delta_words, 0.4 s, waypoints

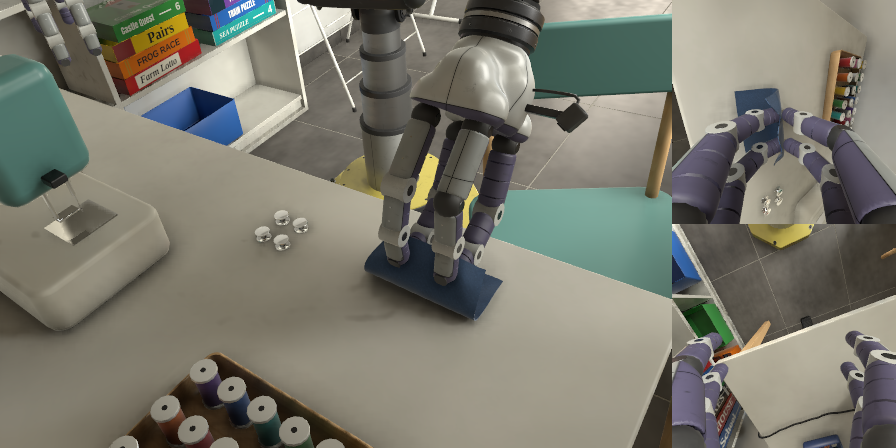R -597 382 1142, 0 100 0, 53 0 -85, 202, tips 29 -117 235, 29 116 235, -29 116 235, -29 -116 235. L 45 458 484, -39 76 -52, -46 -65 -61, 0, tips 29 8 236, 29 -16 236, -29 -12 235, -29 12 236. Camera 516, -8 64 77, 99 13 0

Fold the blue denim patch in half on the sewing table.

R right 0 tipaway 0 L right 17 down 16 away 23 tipaway 1 ccw 1t500488494i500518493m500516493r500484493
